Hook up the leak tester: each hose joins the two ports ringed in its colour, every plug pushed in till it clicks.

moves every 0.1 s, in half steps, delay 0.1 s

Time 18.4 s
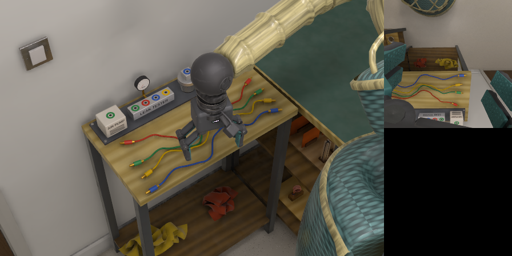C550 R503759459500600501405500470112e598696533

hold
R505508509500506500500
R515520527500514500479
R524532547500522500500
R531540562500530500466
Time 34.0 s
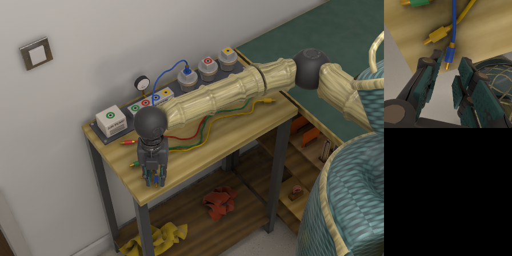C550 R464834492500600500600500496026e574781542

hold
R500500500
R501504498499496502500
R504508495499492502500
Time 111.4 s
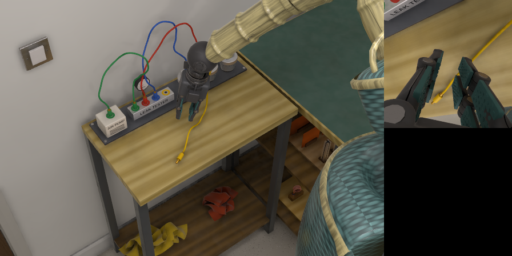C550 R484822543479598504597521493026e583686517

R476536466492528481500e458548508
R481536472493526482500e464548510
R483534477495522486500e469546511
R489530484499514492500e479536511
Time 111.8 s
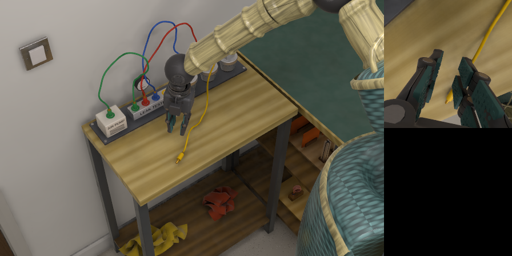C550 R479830536495600501596505471026e573696519

R494526488499508494500e487528510
hold
R498504499
hold
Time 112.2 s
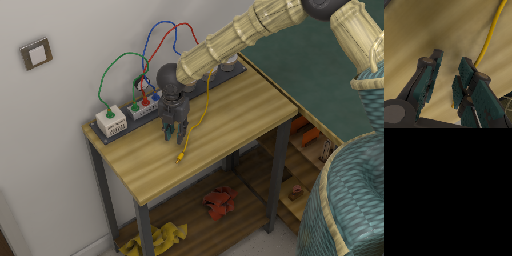C550 R477835533500600500593500464026e570702521

hold
R507496488500504500500e511498509
R515494474500506500500e522496514
R521496463500508500500e522496514
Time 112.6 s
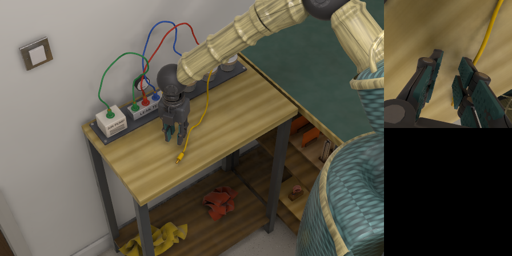C550 R478834532500600500593500462026e571702521

R522500459500510500500e520496513
R519504462500510500500e519502515
R515506468e517508518
R508504483498504499500e510508513
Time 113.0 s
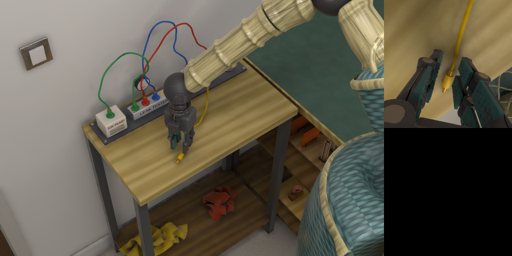C550 R483835523500600501590501456026e576701524

hold
hold
hold
hold
R500504497
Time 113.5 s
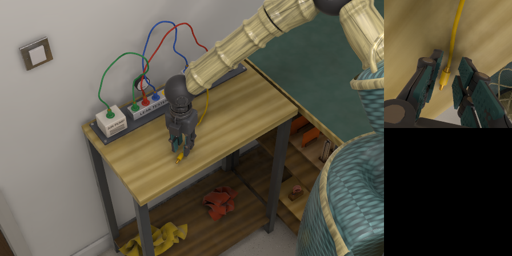C550 R483835522500600500589500455026e577702526

R499510494
R501520496
R501526498
R500520500
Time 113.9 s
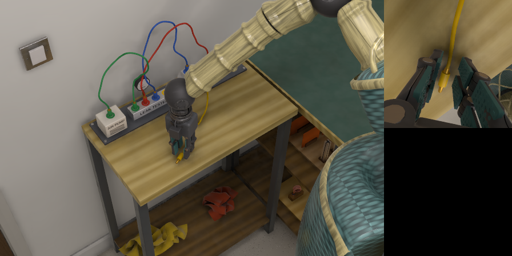C550 R483839521500600500589500455026e576704526

R500510500
R500504500
hold
R500502500499502502474
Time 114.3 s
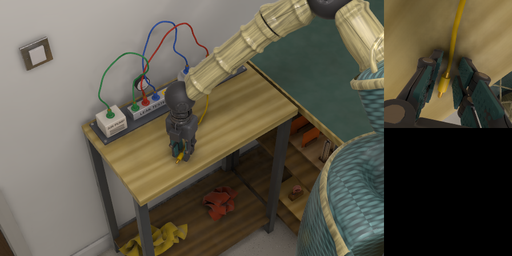C550 R483841522500600500589500455026e574705526

hold
R501502498500500500500
hold
hold
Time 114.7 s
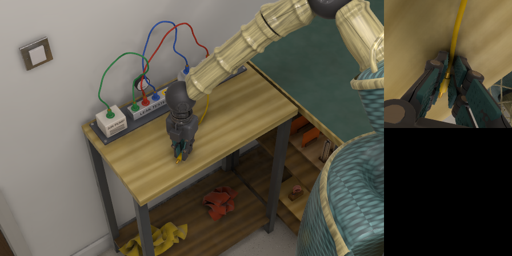C550 R483841522500600500589500455012e575705526

hold
R500486500
R499472502504498501500
R499456507510494500500
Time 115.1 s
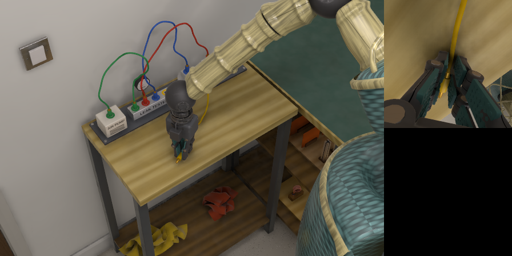C550 R483839522500600500589501455012e575705526

R499450512517492501500
R498450516524488501500e499450462
R498452519529484502500e503458470
R497454523532484502500e506468479
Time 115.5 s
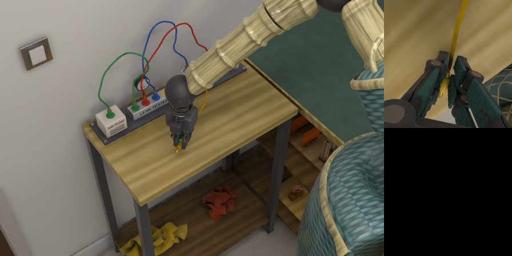C550 R483828524498599515592508463012e576695520

R498460529533482503500e502470474
R497470533533482503500e500478480
R496476538534482501500e502494497
R495482542534482501500e507506511
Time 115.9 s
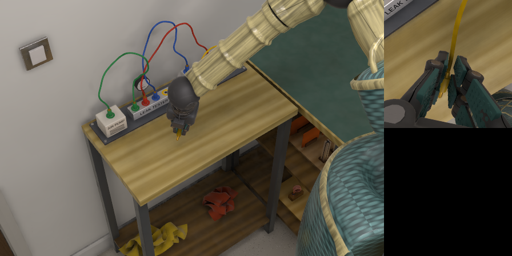C550 R482821530494593535596516476012e577689515

R497488546533484503500e508512516
R497490546533484503500e503508510
R496488545533482503500e505512516
R497490543533482503500e512524530
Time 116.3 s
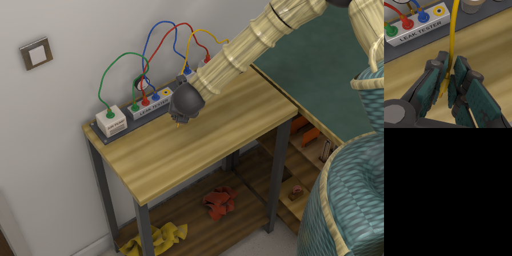C550 R481817541485580558598521496012e578691518

R500490546534482501500e510524526
R499492547536482503500e511528529
R498490544535482504500e511528529
R497492543533482503500e514534534
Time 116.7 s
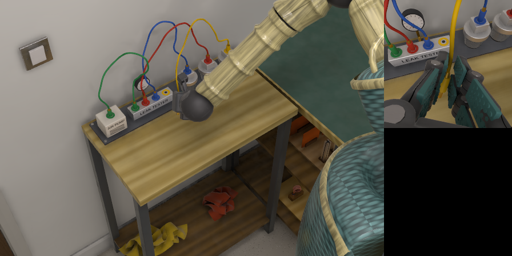C550 R481815551475562574597522514012e581696524

R497492543533482503500e511532529
R497496543533482503500e504530524
R495498539533482503500e507542531
R490504533533482503500e506554535
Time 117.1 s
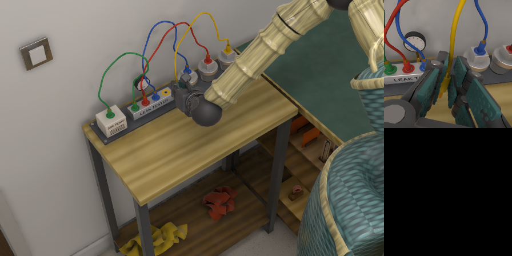C550 R480813561463542583593518532012e583702530

R487512530535482504500e505564536
R485516526535484504500e490560525
R483520522535482504500e490560523
R482518524532484502500e496562525
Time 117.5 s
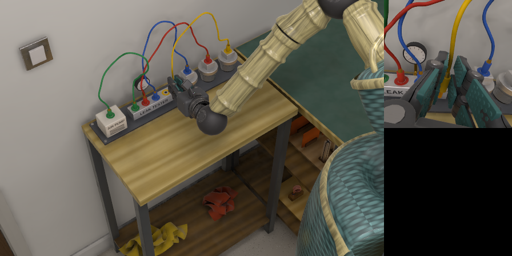C550 R478815566453523586588511545012e584714537

R483520525529486502500e491556518
R483516525522488502500e487538507
R480514522514490501500e497540513
R483508522507496501500e511538519
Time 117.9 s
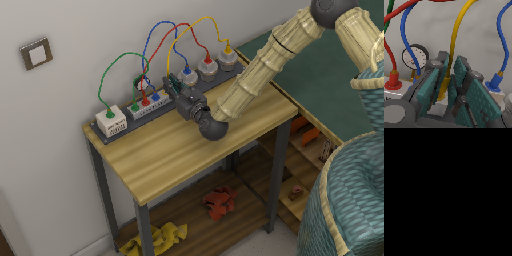C550 R474819572444504583583501556012e582725541

R488506519e512532517
R494502511e510516510
hold
hold
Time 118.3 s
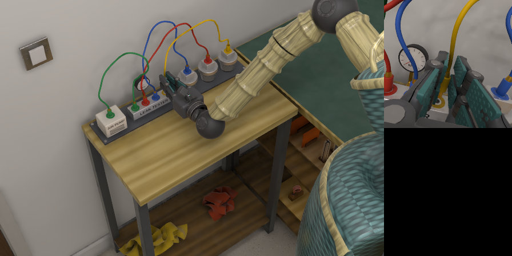C550 R471821575443501582582499557012e584732544

hold
R497504500
R497508500
R498508499
R500506500
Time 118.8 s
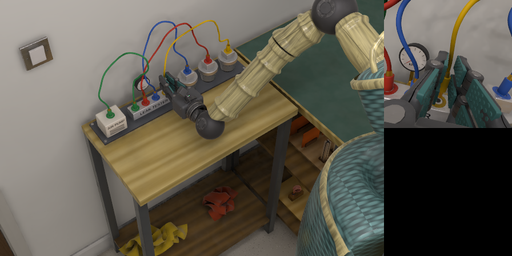C550 R470822575443501582582500557012e583733544

R500506500
R500508500
R500510500
R500514500
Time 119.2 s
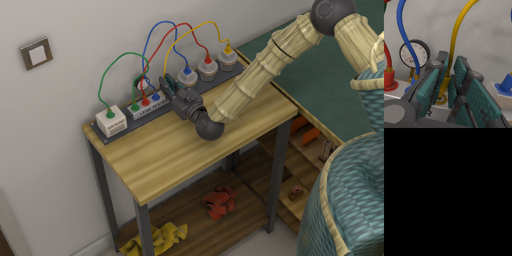C550 R470823576443501582582500557012e583734544

R500526500
R499538502
R499548502
R499552502e487530500
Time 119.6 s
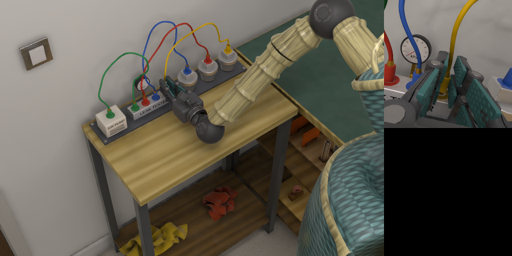C550 R470825575443500582582500557012e582737544

R498554503
R498542503
R498522503
R498500503
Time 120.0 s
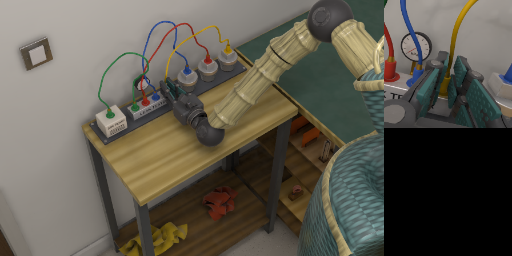C550 R471827575443497582582500557012e581739544

R498496503
hold
R499496502
hold
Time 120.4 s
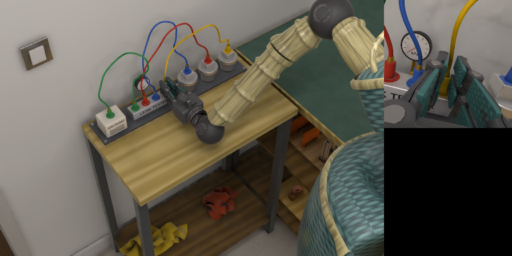C550 R470827575443501582582500557012e582737545

hold
R499498502500500500514
hold
R501502498
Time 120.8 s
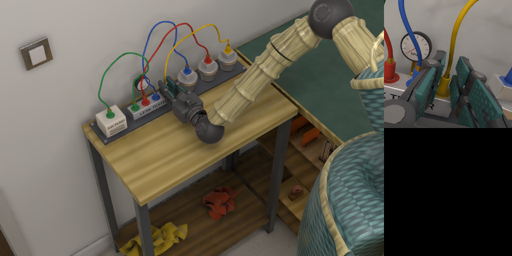C550 R470826576443501582582500557026e582737545

R505502494
R511498486
R516494477e502486497
R523488467e505478496
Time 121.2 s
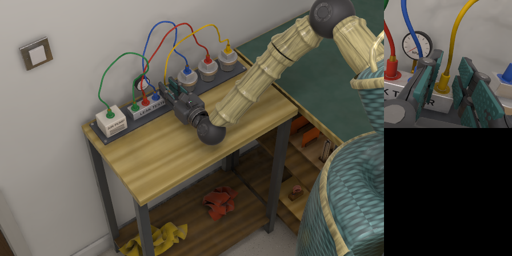C550 R472826573443501582582500557026e583736545

R527480458e510472497
R534470453e512468497
R538462448
R536458447
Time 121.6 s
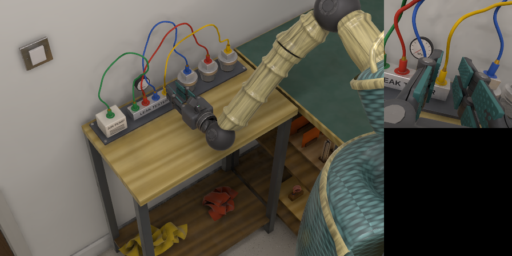C550 R479821564443501582582500557026e585730544

R534456450
R530464458e511466493
R523470467
R510484480
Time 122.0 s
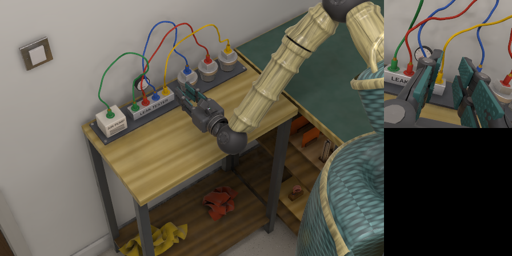C550 R486813554443502582582499557026e589722543

hold
hold
hold
hold
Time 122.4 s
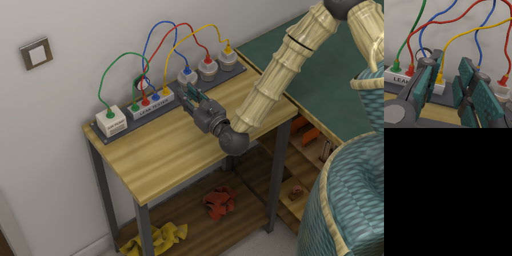C550 R487812552443501582582500557026e589720543

hold
hold
hold
hold
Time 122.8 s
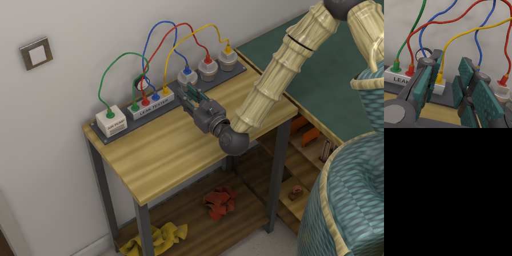C550 R487812552443501582582500557026e589720543

hold
hold
hold
hold
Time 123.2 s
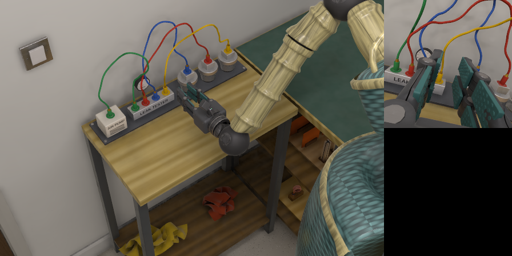C550 R487812552443501582582500557026e589720543

done
